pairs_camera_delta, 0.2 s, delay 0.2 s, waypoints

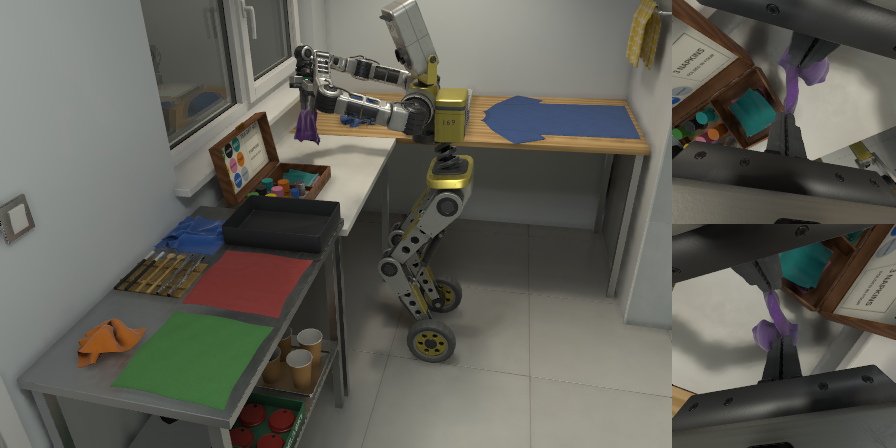R -131 -484 2372, -1 97 26, -86 12 -49, 2. L -92 -452 2308, -18 83 52, 86 -12 49, 2. Base. Camera 959, -5 -88 -48

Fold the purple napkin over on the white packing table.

R: position x=+15 y=-15 z=+26 rotation rx=+1.3 ry=-10.3 rz=-8.8 grip=-2 | L: position x=+30 y=-20 z=+34 rotation rx=+1.5 ry=-10.5 rz=-8.9 grip=-2 | base forward=+0 left=+0 turn_left=+0.0
